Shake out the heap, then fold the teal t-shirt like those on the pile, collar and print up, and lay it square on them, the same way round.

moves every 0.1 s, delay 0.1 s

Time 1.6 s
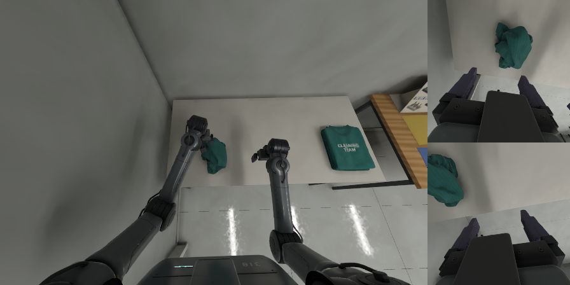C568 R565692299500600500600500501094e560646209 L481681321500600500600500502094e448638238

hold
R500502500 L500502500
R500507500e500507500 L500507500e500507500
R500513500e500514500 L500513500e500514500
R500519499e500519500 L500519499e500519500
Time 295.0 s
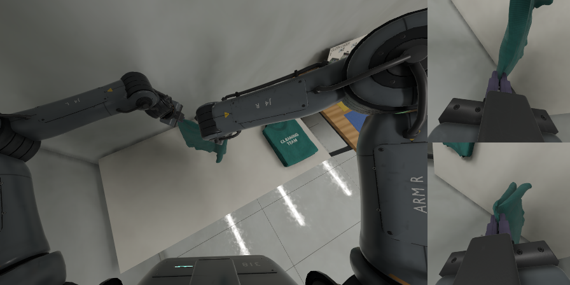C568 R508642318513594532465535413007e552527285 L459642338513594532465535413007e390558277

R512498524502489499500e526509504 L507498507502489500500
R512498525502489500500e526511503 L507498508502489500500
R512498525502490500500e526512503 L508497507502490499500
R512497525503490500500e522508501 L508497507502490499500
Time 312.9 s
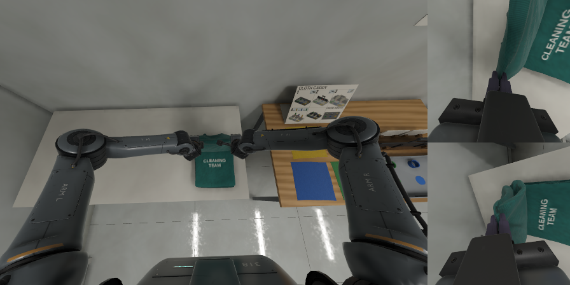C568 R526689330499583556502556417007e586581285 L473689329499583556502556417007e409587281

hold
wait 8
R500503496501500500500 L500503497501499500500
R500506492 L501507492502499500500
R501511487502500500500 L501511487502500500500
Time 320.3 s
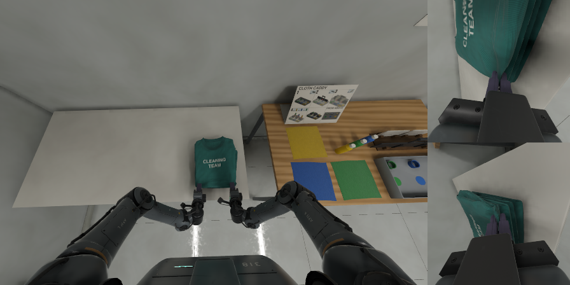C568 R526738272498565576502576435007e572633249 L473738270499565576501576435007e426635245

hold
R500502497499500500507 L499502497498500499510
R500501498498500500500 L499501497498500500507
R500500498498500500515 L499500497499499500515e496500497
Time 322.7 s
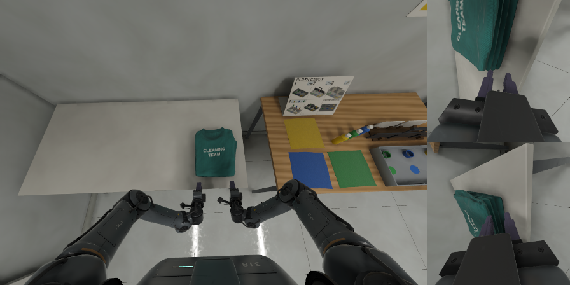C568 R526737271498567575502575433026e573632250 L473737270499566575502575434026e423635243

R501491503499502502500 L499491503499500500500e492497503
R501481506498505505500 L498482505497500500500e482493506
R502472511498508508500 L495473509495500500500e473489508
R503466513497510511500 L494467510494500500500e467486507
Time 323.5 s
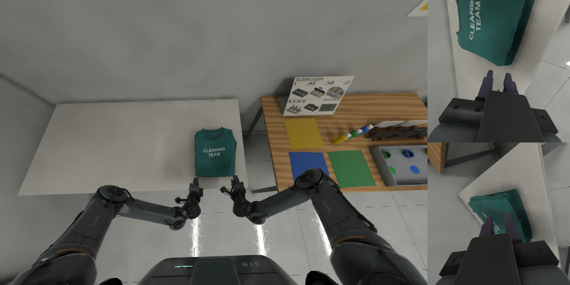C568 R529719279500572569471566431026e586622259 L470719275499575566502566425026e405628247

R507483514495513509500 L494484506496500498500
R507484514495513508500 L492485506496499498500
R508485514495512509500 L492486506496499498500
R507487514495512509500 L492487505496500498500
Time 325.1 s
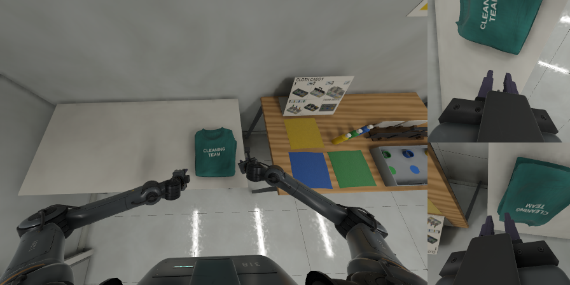C568 R542698300500590544405514471026e611624226 L457699284507589545511544411026e375615231

R506496505493513506500e477520487 L494493503497500498500
R506496505493513505500e471521489 L493493503498499499500
R506497504492513504500 L493494502498499499500
R506496504492513504500 L495494502497499499500
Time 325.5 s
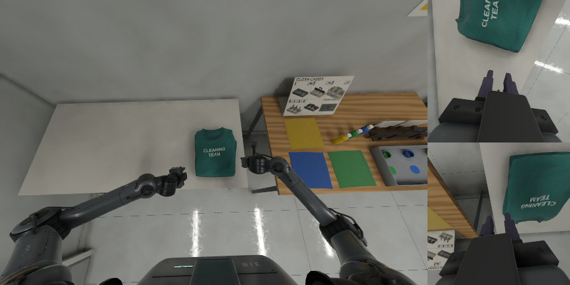C568 R545697302499594534401503490026e602632221 L454696285508591541512540409026e374614230

R505497504493514505500 L494494503497499499500
R505498504493513505500 L495495503498499499500
R504498503493511504500 L496496502
R501495506496508503500e462510506 L497497502499500499500
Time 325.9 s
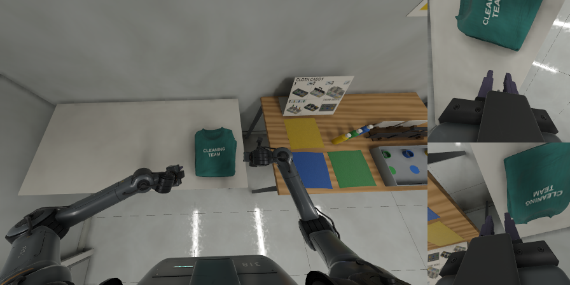C568 R547695304497597524401495510026e587640221 L452693286509592538514537408026e373612230

R501495507497507502500e439514493 L497497502498500499500
R503499501495509503500e421511490 L496497502498499499500
R504501497492512504500 L494496501
R505499500492513504500e442495508 L495495502498499499500
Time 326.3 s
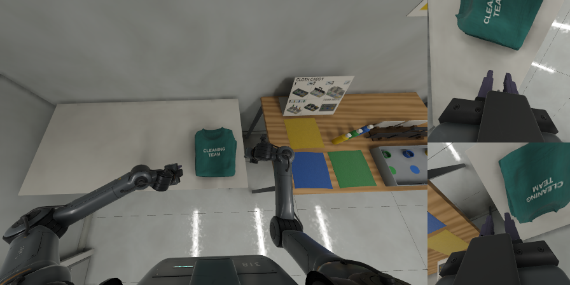C568 R548694305495598517403490524026e562645220 L450692287510593536515534407026e372612230

R503497502493511503500e463494507 L495495503
R503498500496506501500 L496497502498499499500
R501499500499502500500e499501493
R501499501e506503487
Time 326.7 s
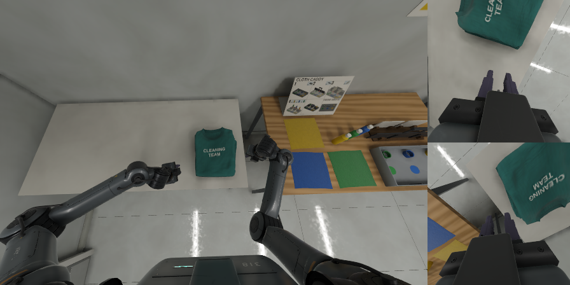C568 R549694305492599510408489537026e543643223 L448690288511593534517532407026e371610231

Re507503486
R500500500500500500500e507503486
R500500500e506502487
Re506502489
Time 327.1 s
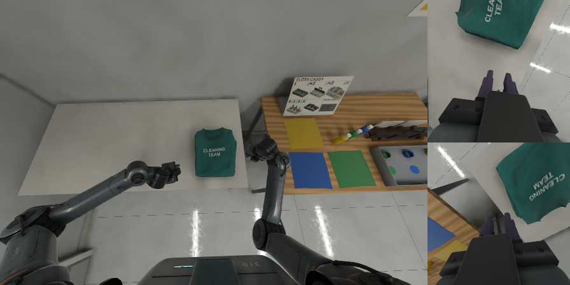C568 R549694305492599509408489537026e545644218 L448690288511594534517532407026e371610231

Re506502489
hold
Re505502492
hold
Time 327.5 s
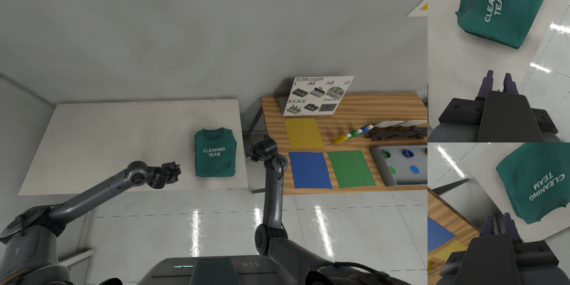C568 R549694305492599510408489537026e547645214 L448690288511594534517532407026e371610231

Re507501493
R500499501499503501500 L499499501
R502499501495509503500 L497497501499500500500
R504498503492515505500 L495495502498500499500
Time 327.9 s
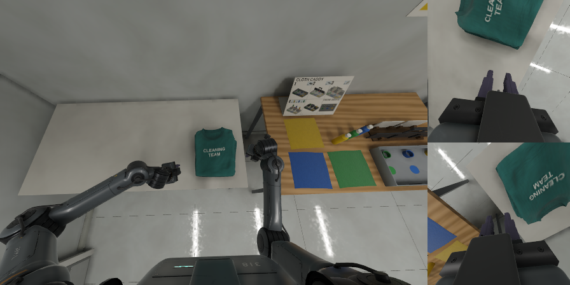C568 R550694305491599508409488541026e549645211 L448690288511594533517531407026e371610231

R504497502492516506500 L495495502498499499500
R503498500492514505500 L495496501498499499500
R503499500492513505500 L496496501498499499500
R502499501493511504500 L496496501498499499500
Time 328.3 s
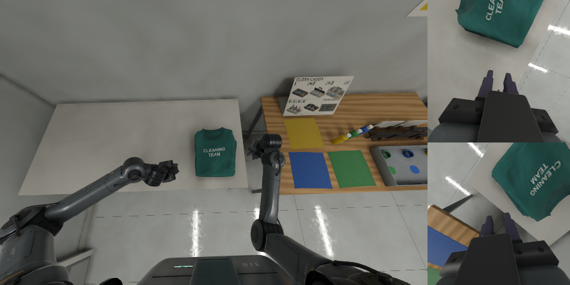C568 R551693306483599499422488561026e544644218 L446688288512594531518528406026e370609231

R501499501496507502500e502500504
L499499500
Re505502498 L500499500500500500503
R501499500498505502500 L498498501499500500500
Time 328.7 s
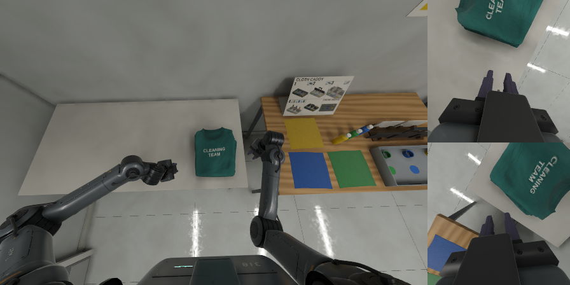C568 R552692306480598495428488569026e543643221 L445687289513595530519527406026e370608232

R502499499495510504500 L496496501498500499500
R501500500496508503500
Re505500502
L500501499500499500510
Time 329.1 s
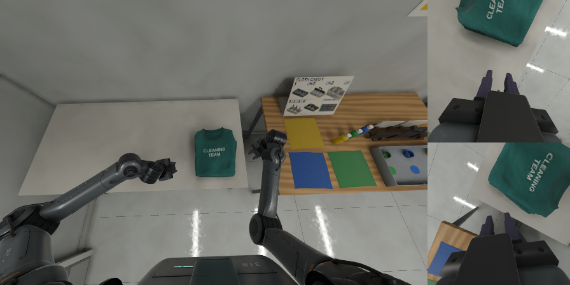C568 R552692306475597493436489576026e543643222 L444685289513595528519525405029e369607232

R501500499499503502500 L498499500
R500500500496509505500e497499506 L496496500499499500500
R500499500496509504500 L496496500499499499500
R501499500498505502500e503500502
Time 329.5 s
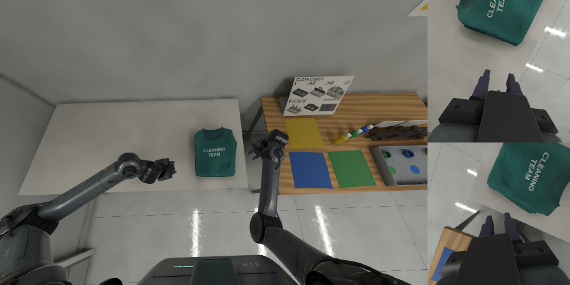C568 R552692306470595492443489581026e543643223 L443684289513595528521524405039e369606232

hold
R501500501500502501500e505500501 L500499501499500500511
R501500500498507503500e501499504 L498497501499499500500
R501500500496510504500 L497496501499499499500
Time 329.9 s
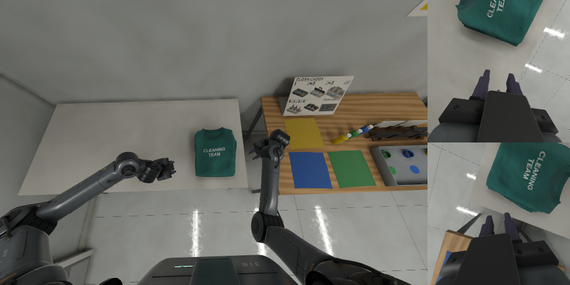C568 R553692306468594492447489584026e545643224 L442684289514595527522523405039e369606232

R500500499497506503500 L497498500
Re505501502
R500500500500501501500 L500500500500500500511
R501500500498506503500 L498497500499499500500
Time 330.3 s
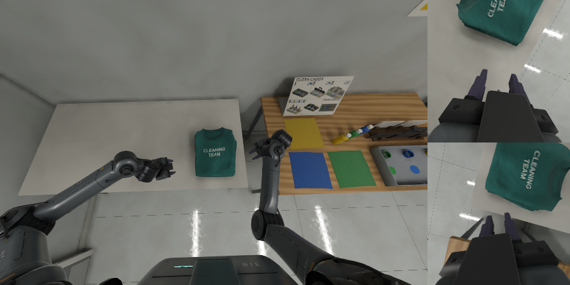C568 R553692306464593492455490589026e545642226 L441683289514595526522523405057e368605232

R501500500496511505500 L495495501499498499510
R501500500495513506500e498498507 L495495501499498499500
R501501498495514507500 L495495500498499499510
R502501498495514507500 L495494500498499499500
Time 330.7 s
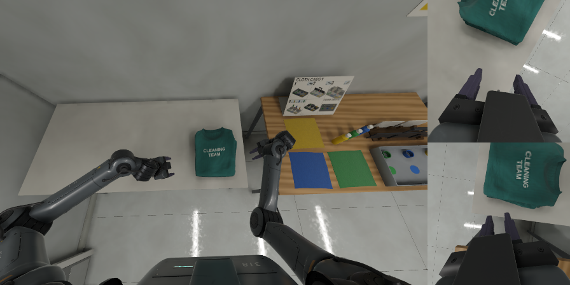C568 R553692306455589493471492595026e544642228 L440682289515596525525521405078e367604232

R501501499495513506500e501498506 L494495500498498499509
R500501499495512506500 L496496500
R501501498496511505500e502499504 L496496500499499499504
R500501498497509504500 L497497500499499499500
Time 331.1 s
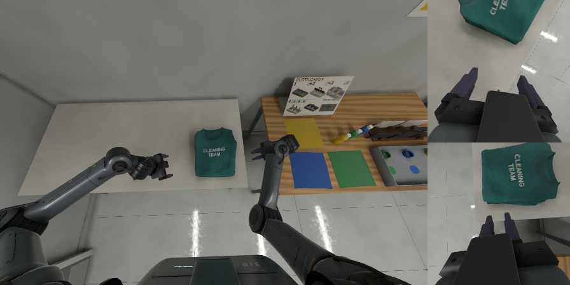C568 R554693305446584497491497600026e543641230 L438679289516596523527518405094e366602232

R500501499498506503500 L498498500
hold
hold
hold
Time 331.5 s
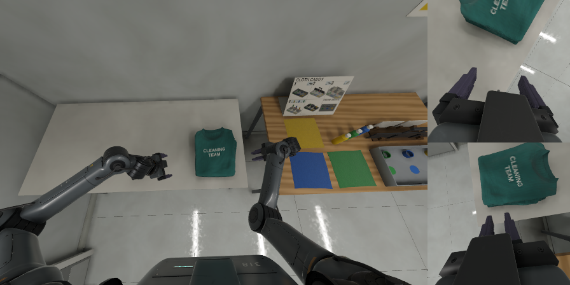C568 R554693304442582499498499600026e543641231 L437679289516596522528517406094e365601232

Re506502500
Re511502501
R501500500
Re509501501
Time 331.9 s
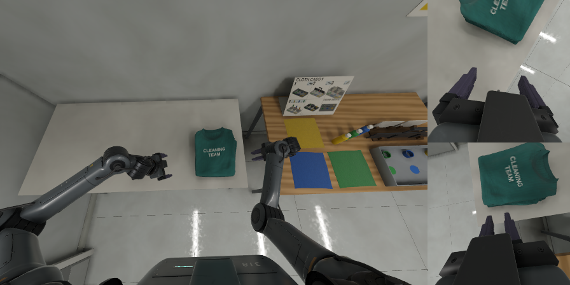C568 R554693305443582499498499600026e545641231 L437679289516596522528517405094e365601232

R500500500499500500500
hold
hold
hold
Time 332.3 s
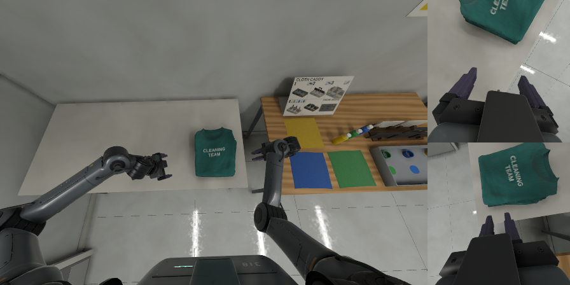C568 R554693305443582499498500600026e548641231 L437679289516596522528517405094e365601232

B504500500
B515500500
B530500501
B544500501
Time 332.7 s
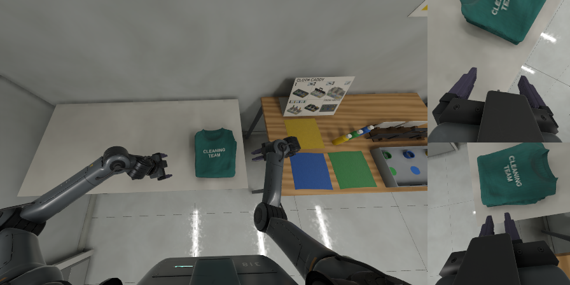C568 R554693304443582498498500600026e548641230 L437679289516596522528517405094e365601230

B553499501
B556499501
B553500502
B545500502
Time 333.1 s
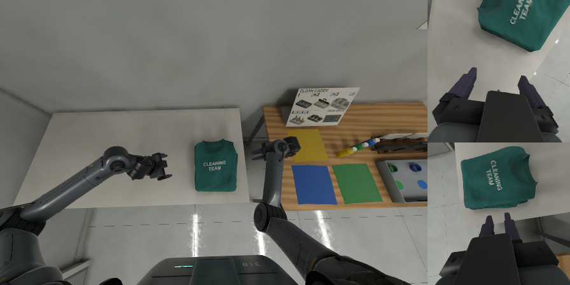C568 R554693305443582499498500600026e548641228 L437679290516596522528517406094e365601229

B533500501
B518500500
hold
hold
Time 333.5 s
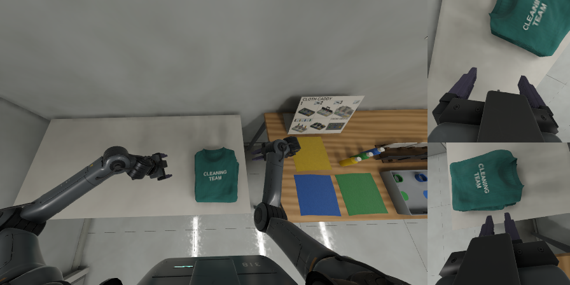C568 R554693305443582499498500600026e548641231 L437679290516596522528517405094e365601231

hold
hold
hold
hold
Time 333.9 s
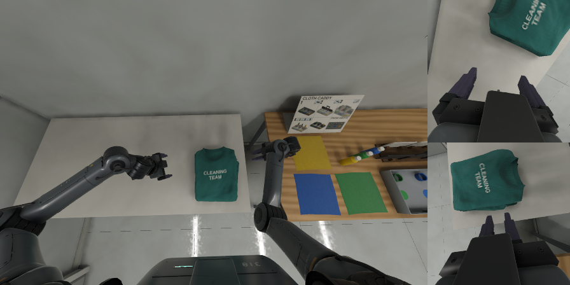C568 R554693304443582499498500600026e548641231 L437679289516596522528517405094e365601232

hold
R500503500e500504500 L500503500e500504500
R500510500e500510500 L500510500e500510500
R500516500e500517500 L500517500e500516500
R500521500e500520500 L500521500e500520500
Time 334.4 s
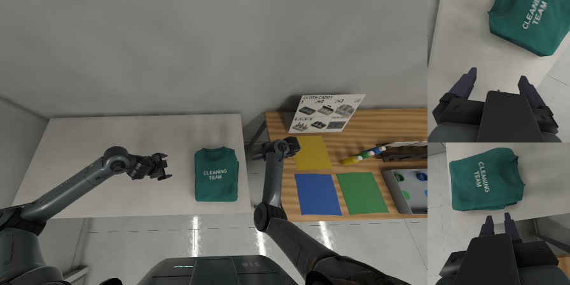C568 R554693305443582499498500600026e548640232 L437679289516596522528517405094e365600232

R500526500e498520502 L500525500e501523499
R500526500e497519502 L500525500e501522499
R500522500e499520500 L500522500e500521499
R500519500e501521499 L500520500e500520500
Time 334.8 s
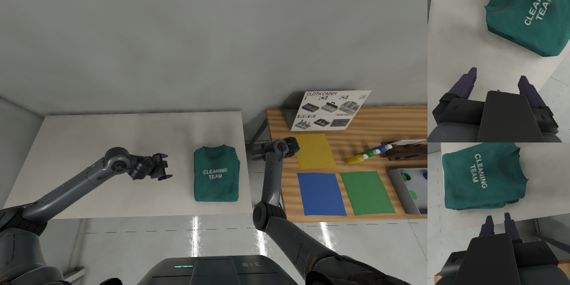C568 R554695305443582499498500600026e547640232 L437680289516596522528517405094e366600231

R500520499e501521499 L500520499e500520500
R500520500e500520499 L500519500e500520500
R500519500e500520500 L500519500e500520500
R500520500e500520500 L500520500e500520500
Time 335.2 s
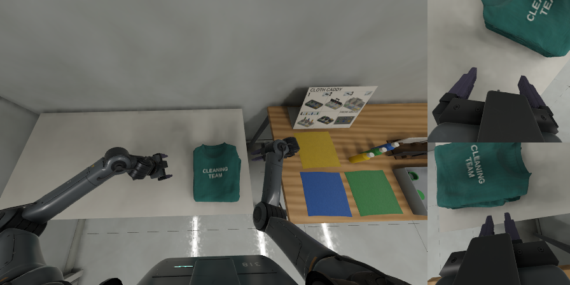C568 R554695305443582499498500600026e547640232 L437680289516596522528517405094e366600231

R501520500e500520500 L500521500e500520500
R500520500e500520500 L500520500e500520500
R500519500e500520500 L500519500e500519500
R500517500e501520499 L500516500e500518501
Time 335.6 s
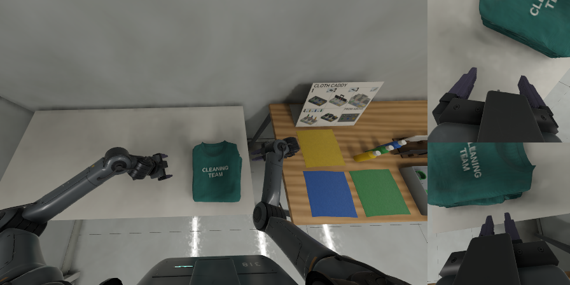C568 R554695305443582499498500600026e547640232 L437680289516596522528517405094e366600231

R500511500e503520498 L500511500e499516502
R500505500e503512498 L500505500
hold
hold
